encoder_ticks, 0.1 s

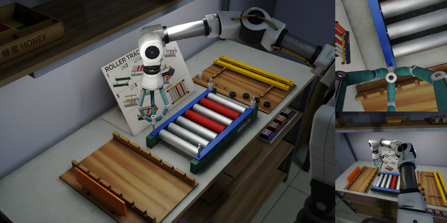R joints 113 -3 -114 51 -61 83 94, 630 135 951, 0 0 -100, -70 72 0, 15, tips 0 -13 199, 13 7 199, -12 7 199. Torso joints 279. Base. Camera -110 938 1815, 51 -61 -61, -77 -64 -1
3337,2019,755,2633,1353,2991,3120,15,0,-13,199,13,7,199,-12,7,199,279,0,0,2048

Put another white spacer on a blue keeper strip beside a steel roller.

3316,2024,747,2651,1339,2960,3130,0,0,-6,197,5,2,196,-3,0,196,279,0,0,2048
